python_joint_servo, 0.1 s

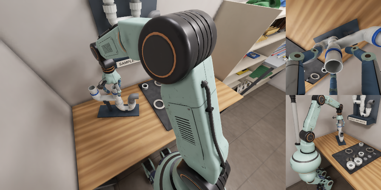R joints -15 19 89 -3 64 5, 484 132 250, 0 0 -100, 98 19 0, 70, tips 0 -43 147, 37 21 147, -37 21 146. Torso joints 246. Base. Camera 42 174 708, 56 -30 -78, -47 -88 0
arm.servo_j([-0.268, 0.328, 1.553, -0.045, 1.110, 0.092])
arm.gripper.move(0.070)
arm.move_thumb(0.000, -0.043, 0.147)
arm.move_index(0.037, 0.021, 0.147)
arm.move_middle(-0.037, 0.021, 0.146)
torso.move(0.246)
base.move(0.000, 0.000, 0.000)

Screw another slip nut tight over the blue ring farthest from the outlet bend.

arm.servo_j([-0.269, 0.307, 1.516, -0.044, 1.166, 0.091])
